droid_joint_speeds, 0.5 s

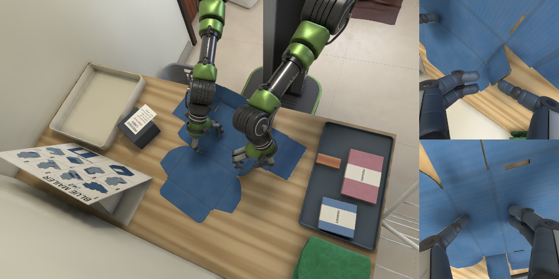R joints -16 15 62 -21 -42 -131, 595 -80 20, 3 17 -99, -95 31 2, 71, tips 0 -46 144, 12 42 145, -12 43 146. L joints -14 25 57 -21 -84 -47, 647 97 71, 35 -27 -90, -31 87 -39, 28, tips 0 22 128, 12 -23 130, -12 -23 130. Torso joints 761. Base. Camera 856 230 884, -28 -33 -90, -43 88 -19

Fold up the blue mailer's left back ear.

[0.00, 0.00, 0.01, 0.00, 0.00, 0.00, 0.40, 0.000, 0.003, -0.001, 0.000, 0.000, 0.000, 0.000, 0.000, 0.000, -0.19, 0.05, -0.09, 0.01, -0.03, 0.19, 0.76, 0.000, 0.010, 0.001, 0.000, 0.000, 0.000, 0.000, 0.000, 0.000, 0.000, 0.000, 0.000, -0.002]
